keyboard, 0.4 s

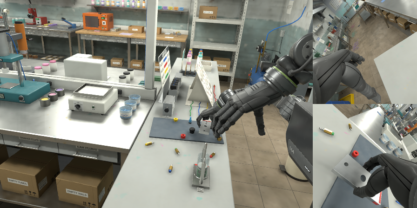R 294 642 1166, 0 100 0, -96 0 29, 48, tips 13 9 105, 20 69 105, 5 69 105, -8 34 48, -18 34 44. L 191 263 467, 0 100 0, 100 0 -3, 81, tips 13 10 103, 18 -89 104, 3 -90 105, -11 -90 102, -24 -88 86. Base. Camera 719, 2 41 91, 100 -5 0

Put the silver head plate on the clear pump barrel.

R> a16 r44 s76 q1 x15 ring 0 1 -1 little 0 1 -1
